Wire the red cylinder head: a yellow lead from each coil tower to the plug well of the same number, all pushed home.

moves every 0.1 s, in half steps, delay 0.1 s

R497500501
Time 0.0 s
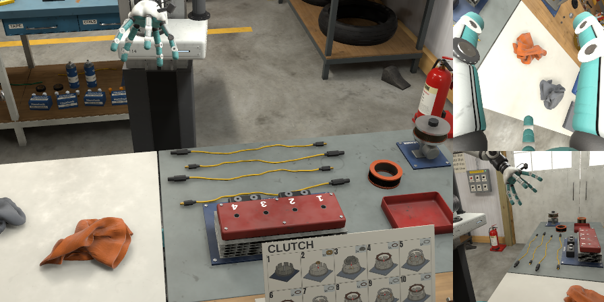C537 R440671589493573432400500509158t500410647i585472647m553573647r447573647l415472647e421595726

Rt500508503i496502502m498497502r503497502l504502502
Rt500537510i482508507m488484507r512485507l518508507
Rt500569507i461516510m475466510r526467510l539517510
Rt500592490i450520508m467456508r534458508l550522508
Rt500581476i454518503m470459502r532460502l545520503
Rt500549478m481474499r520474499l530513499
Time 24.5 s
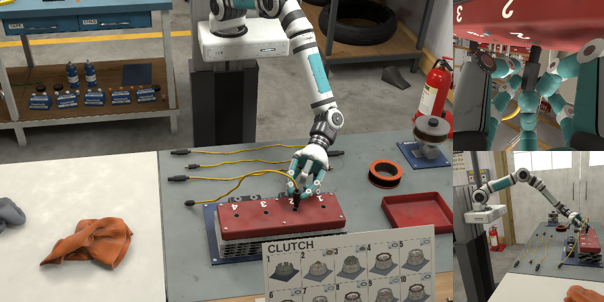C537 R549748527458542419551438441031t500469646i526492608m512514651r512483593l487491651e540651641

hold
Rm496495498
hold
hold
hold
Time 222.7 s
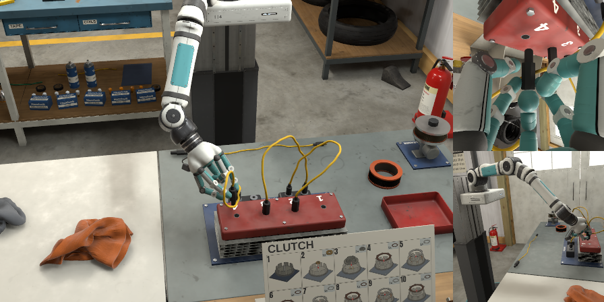C537 R501741521562565456576437515030t500469647i526492608m510513652r512483593l484495653e479638627

hold
hold
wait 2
R502498504
R503498502
hold
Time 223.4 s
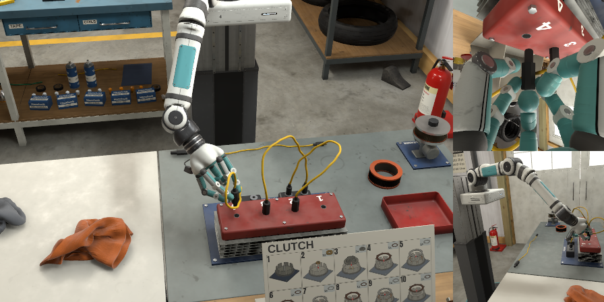C537 R502742521562564454576437516030t500469647i526492608m510514652r512483593l484494653e480638627

R501498503
hold
hold
R503506499501500506500
R505516496502500511500
R505518496501500510500
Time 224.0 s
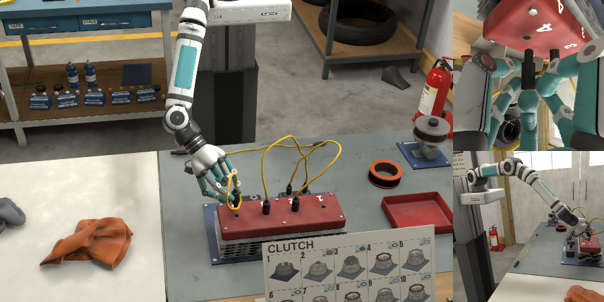C537 R502743520561565455577438516030t500469647i526492608m510514652r512483593l484494653e480638627

R503514499500500507500
hold
R501500503
hold
hold
R502504501
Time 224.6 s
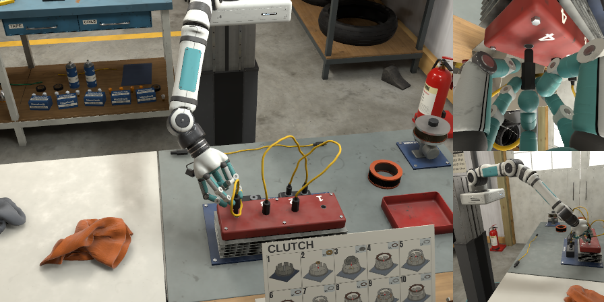C537 R503746519557569455581443515030t500469647i526492608m510514652r512483593l484494653e482640627

R503510499
R504510498
R504508498
R502508501
R499506504
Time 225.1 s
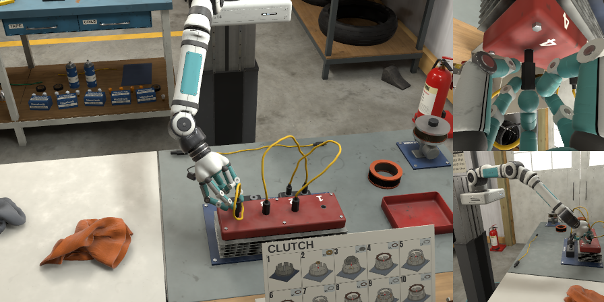C537 R504749519557569455581443515030t500469647i526492608m510514652r512483593l484494653e483643626

R498502503
hold
hold
hold
R499502504
R498506506
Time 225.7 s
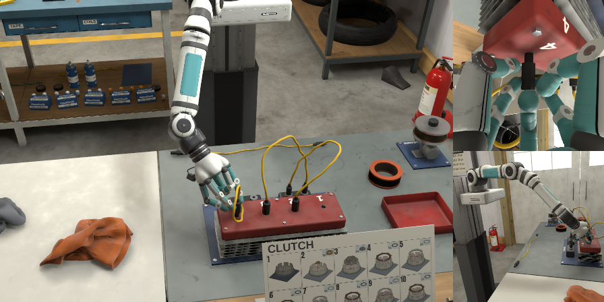C537 R503750519557568455581443515030t500469647i526492608m509514652r512483593l484495653e482644626

R497508508
R498510506
R499512504
R499512504
R501514506
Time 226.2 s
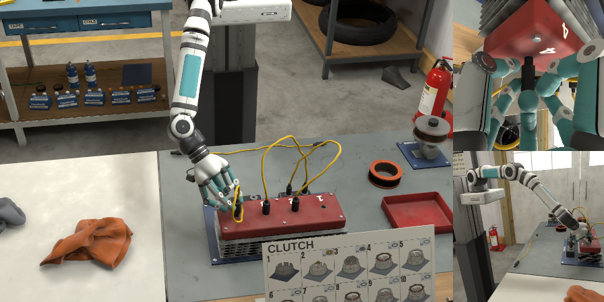C537 R503751519557568455580443515030t500469647i526492608m507516653r512483593l481497653e482645626

R504514505502500501500
hold
hold
hold
hold
Rm496493496l509502496
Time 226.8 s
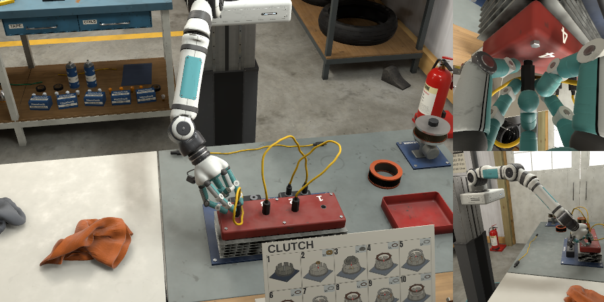C537 R503752519557568455581443515030t500469647i526492608m507516653r512483593l481497653e482646626

Rm512504501l492490501
Rm515503501l493487501
Rm517501500l493486500
Rm509507500l490495500
Rm503510499l489501499
Rm498507498l495505498
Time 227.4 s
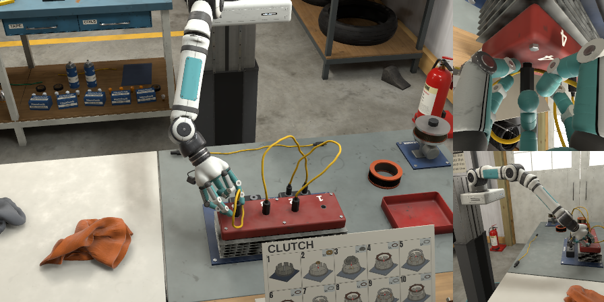C537 R503753520557569455581443515037t500469647i526492608m521518652r512483593l474484653e482646626

Rm496502497l501505497
Rm495497496l506504496
Rm496496496l507504496
Rl506503496
hold
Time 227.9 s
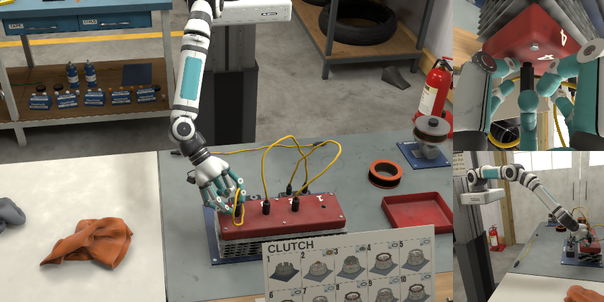C537 R503753520557569455581443515036t500469647i526492608m515522648r512483593l473491649e482646626

hold
hold
hold
R507476493504500501500
R513456487506498502500
R511464491504498501500
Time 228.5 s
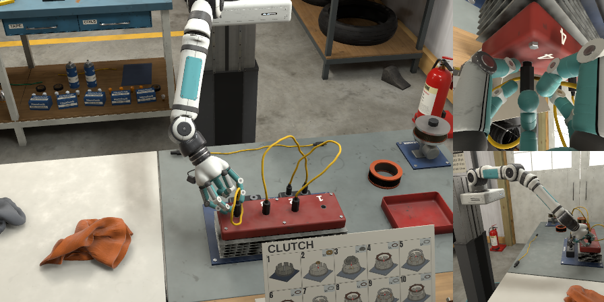C537 R504752519557569456581443514035t500469647i526492608m513520646r512483593l477493647e483645626

hold
hold
hold
Rm494491500l510503500
hold
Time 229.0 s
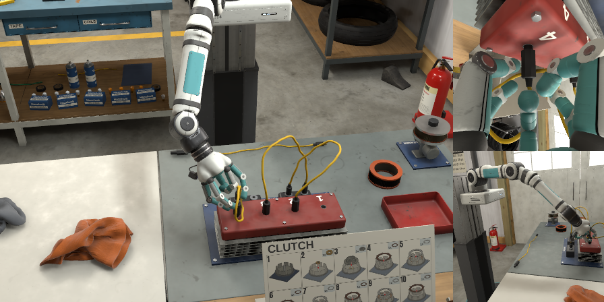C537 R505748517557570458581443514035t500469647i526492608m514520646r512483593l477493647e484644626

Rm494491500l510503500
Rm493490498l512504498
Rm494491497l511503497
Rm494492497
Rm492488494l511504495
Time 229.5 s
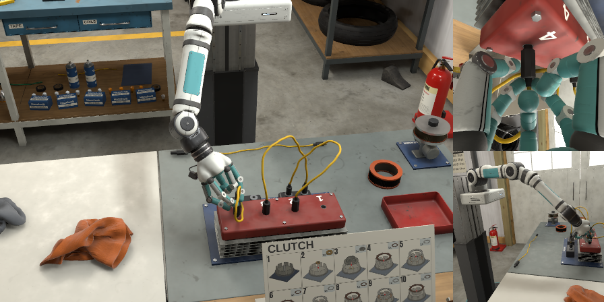C537 R505747517557570458581443514026t500469647i526492608m507509647r512483593l490496647e484644626

Rm490487492l516506491
Rm489486490l518507489
Rm487484487l520509486
Rm485484485l520510485
Rm484485485l519512485
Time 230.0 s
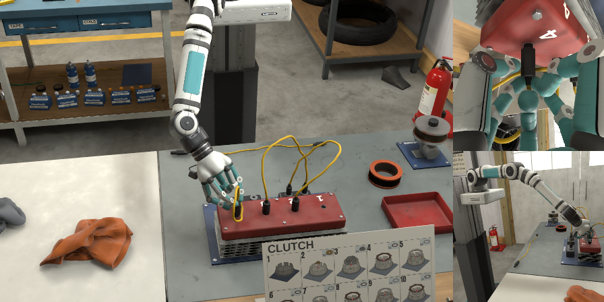C537 R505747517557570458581443514025t500469647i526492608m507507647r512483593l491495647e484644626

hold
R499506504
R497522508
R495536511
R496546514502500501500
R496556517m499489495l511498495
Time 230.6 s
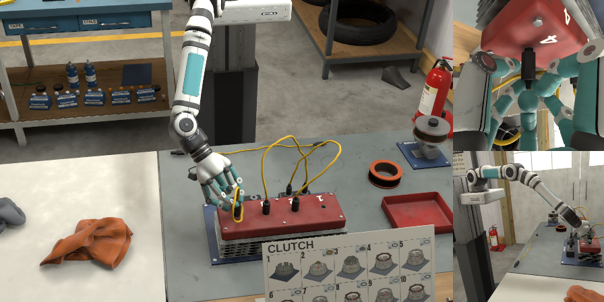C537 R505749518557570457580442514026t500469647i526492608m503512647r512483593l488500647e483646626

R496564517m502479491l517494493
R499566516
R502556516
hold
R504554512
